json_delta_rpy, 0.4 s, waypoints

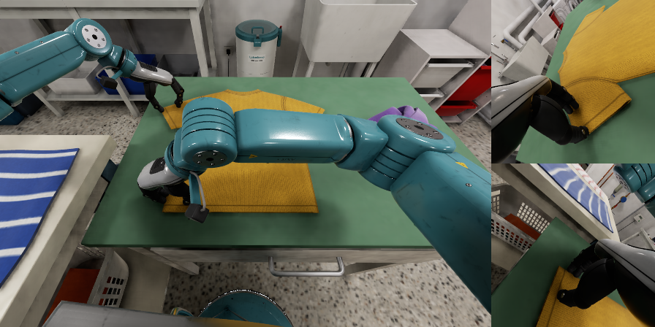R 361 174 841, 0 0 -100, 8 100 0, 36, tips 15 21 124, 21 72 125, 4 73 125. L 663 289 840, 0 0 -100, -61 79 0, 36, tips 15 -21 124, 21 -72 126, 4 -73 125. Base. Head 6 54. Camera 206 7 1206, 58 6 -81, 10 -100 0

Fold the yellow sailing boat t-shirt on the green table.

{"right": {"position": {"x": 0.0, "y": 0.0, "z": -5.0}, "thumb": {"thumb_x": -0.5, "thumb_y": 0.0, "thumb_z": -0.2}, "index": {"index_x": 0.0, "index_y": 0.3, "index_z": -0.3}, "middle": {"middle_x": 0.0, "middle_y": 0.2, "middle_z": -0.1}}, "left": {"position": {"x": 0.0, "y": 0.0, "z": -4.3}, "thumb": {"thumb_x": 0.1, "thumb_y": -0.5, "thumb_z": -0.1}, "index": {"index_x": 0.3, "index_y": 0.4, "index_z": 0.0}, "middle": {"middle_x": 0.0, "middle_y": -0.1, "middle_z": 0.0}}}
